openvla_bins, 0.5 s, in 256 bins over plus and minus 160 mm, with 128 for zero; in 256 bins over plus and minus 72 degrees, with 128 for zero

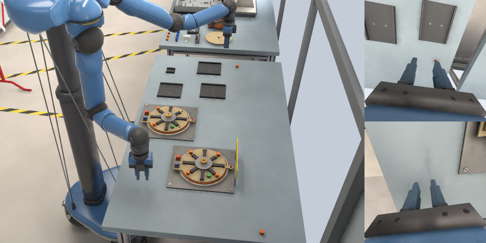R -166 228 1652, 0 76 65, 100 0 0, 27. L 252 -439 2238, 0 76 65, 15 -64 75, 39. Base. Camera 2174, 0 -76 -65

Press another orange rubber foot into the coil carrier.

128 128 128 128 128 128 72 128 128 128 128 128 128 106 106 207 116
